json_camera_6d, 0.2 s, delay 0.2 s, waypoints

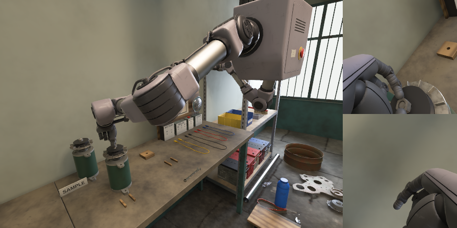R 200 -298 1212, -65 55 53, -62 -78 6, 22, tips 15 21 124, 23 72 125, 5 44 74, -11 40 66, -27 37 60. L -264 146 755, 5 96 28, 37 24 -90, 6, tips 15 -31 108, 22 -59 110, 5 -45 63, -12 -43 56, -28 -41 51. Base. Camera 556, -6 -96 -29
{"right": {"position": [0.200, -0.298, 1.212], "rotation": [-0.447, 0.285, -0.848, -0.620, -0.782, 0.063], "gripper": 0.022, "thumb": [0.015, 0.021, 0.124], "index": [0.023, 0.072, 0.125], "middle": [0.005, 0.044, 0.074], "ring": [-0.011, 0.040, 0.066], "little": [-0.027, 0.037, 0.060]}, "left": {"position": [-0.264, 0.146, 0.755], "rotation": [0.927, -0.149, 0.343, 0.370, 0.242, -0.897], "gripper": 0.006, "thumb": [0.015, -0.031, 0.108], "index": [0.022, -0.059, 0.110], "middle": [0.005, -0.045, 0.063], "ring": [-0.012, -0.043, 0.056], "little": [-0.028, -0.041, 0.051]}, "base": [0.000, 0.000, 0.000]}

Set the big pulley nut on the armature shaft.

{"right": {"position": [0.200, -0.298, 1.212], "rotation": [-0.445, 0.284, -0.849, -0.625, -0.778, 0.068], "gripper": 0.022, "thumb": [0.015, 0.021, 0.124], "index": [0.022, 0.072, 0.125], "middle": [0.005, 0.044, 0.074], "ring": [-0.012, 0.040, 0.065], "little": [-0.027, 0.037, 0.060]}, "left": {"position": [-0.263, 0.147, 0.757], "rotation": [0.916, 0.074, -0.395, -0.400, 0.278, -0.873], "gripper": 0.000, "thumb": [0.018, -0.040, 0.105], "index": [0.021, -0.050, 0.105], "middle": [0.005, -0.045, 0.063], "ring": [-0.012, -0.043, 0.055], "little": [-0.028, -0.041, 0.051]}, "base": [0.000, 0.000, 0.000]}
